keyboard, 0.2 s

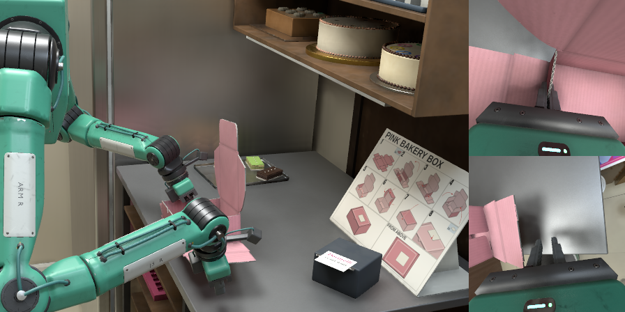R 3 733 1225, 15 90 42, 32 36 -88, 20. L -54 772 1627, 50 86 -8, 23 -22 -95, 2. Base. Camera 794, 2 34 94, 100 -5 0

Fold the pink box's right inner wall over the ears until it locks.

R> a5 f8 w20 i2 q1 j1 L> x2
